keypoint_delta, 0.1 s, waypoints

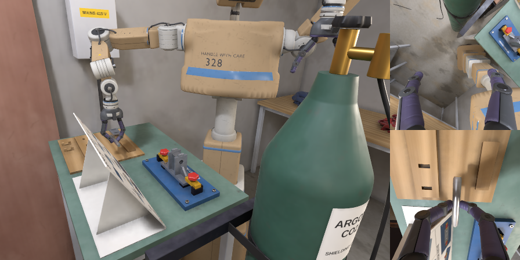R -337 462 960, -1 100 0, 82 1 57, 8, tips 0 -11 145, 0 14 146. L 391 105 769, 0 100 0, -98 0 18, 126, tips 0 75 146, 0 -74 147. Base. Camera 560, 2 39 92, 100 -4 0

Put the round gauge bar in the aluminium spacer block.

R549495485509499506495499496t500526484i500459474 L500500500500500501500500501 B500500500
